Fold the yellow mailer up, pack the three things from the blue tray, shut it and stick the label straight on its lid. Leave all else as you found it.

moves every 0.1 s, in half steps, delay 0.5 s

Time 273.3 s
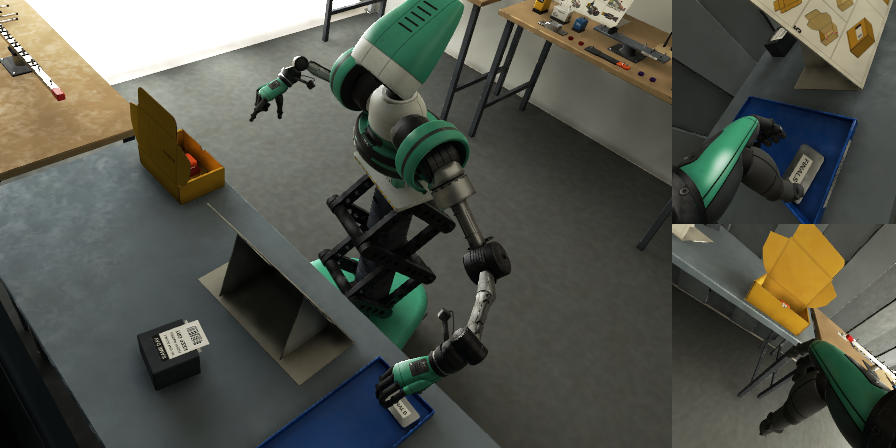C544 R475793679484598487421479442072t515488623i515605623m506543574r490541566l479539559e580774693 L577795423500600500598500518075t515498624i521408625m504409625r488407621l473407608e632761497

L499534497500476500500
L501544498500488500500
L501538498
L500524500
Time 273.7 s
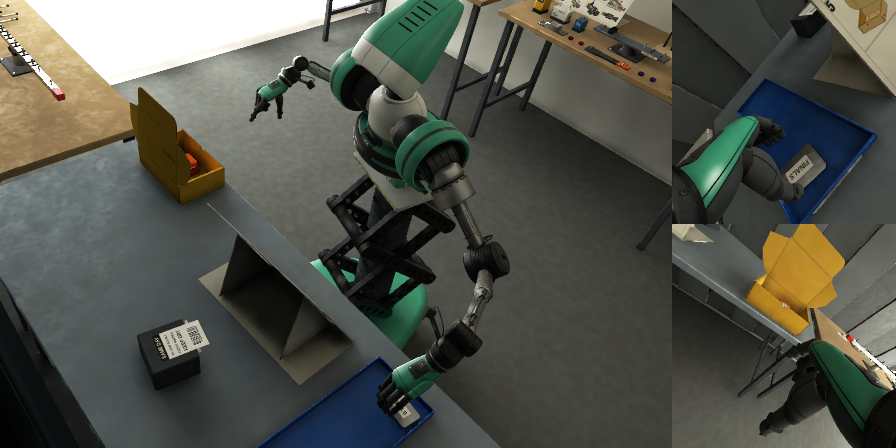C544 R475793679484598487421479442072t515488623i515605623m506543574r490541566l479539559e580774693 L577797422500600500590500544075t515498624i521408625m504409625r488407621l473407608e634766502

L500516500
L500512500
L500508500
hold
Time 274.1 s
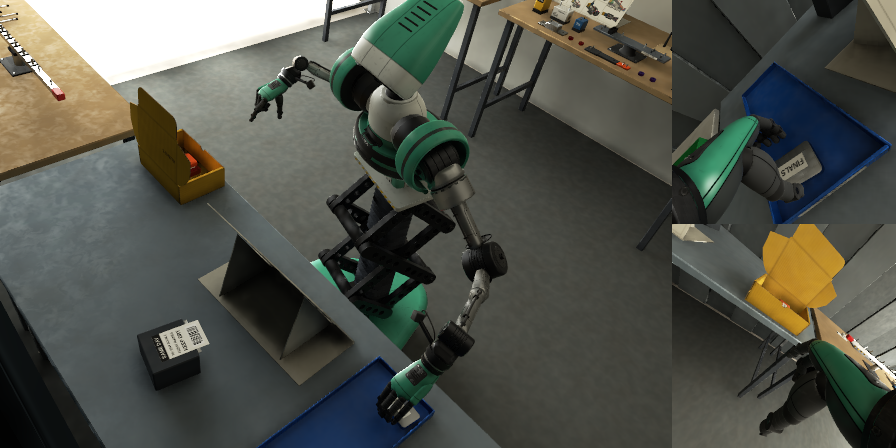C544 R475793679484598487421479442072t515488623i515605623m506543574r490541566l479539559e580774693 L577804421500600500582500557075t515498624i521408625m504409625r488407621l473407608e634769505

hold
hold
hold
hold
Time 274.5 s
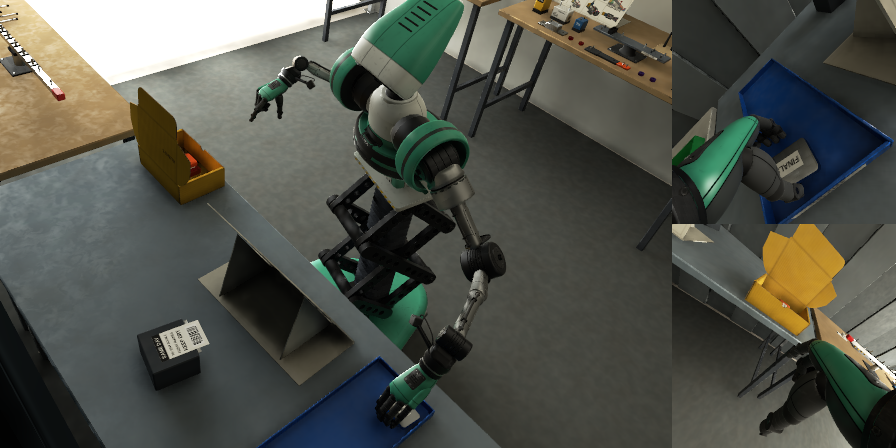C544 R475793679484598487421479442072t515488623i515605623m506543574r490541566l479539559e580774693 L576807421500600500582500557075t515498624i521408625m504409625r488407621l473407608e634770506

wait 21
Lt500497500i500504500m500503500r500503500l500503501
Lt500492500i500509500m500508500r500509500l500508501
Lt500488500i500513500m500512500r500512500l500512501
Lt500489500i500513500m500512500r500512500l499511500
Lt500489500i500512500m500512500r500512500l499511500
Lt500501500i501500500m500505500r500506500l500504500
Lt501484498i500506499m500502499
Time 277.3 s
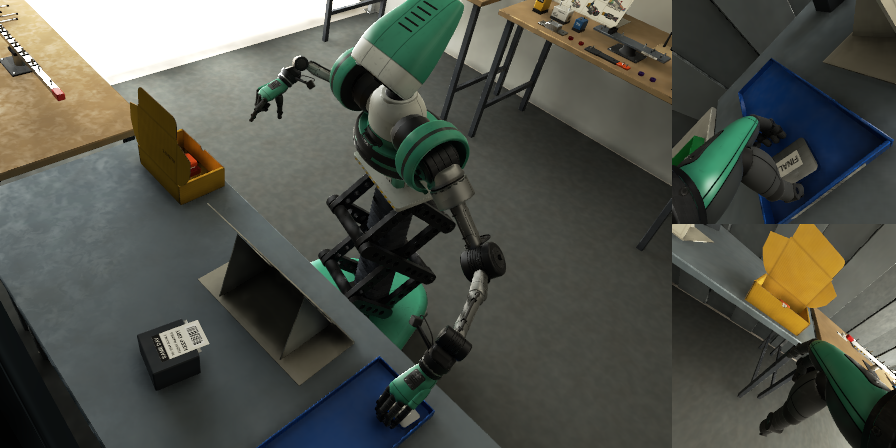C544 R475793679484598487421479442072t515488623i515605623m506543574r490541566l479539559e580774693 L576808421500600500582500557073t515498624i521409625m504409625r488408621l473408608e634770506

Lt502466493i499514497m500504498r500503500
Lt504455487i499521496m500509497r500505499
Lt503459488i499522495
Lt503457486i500526494m500515496r500506499l500503500
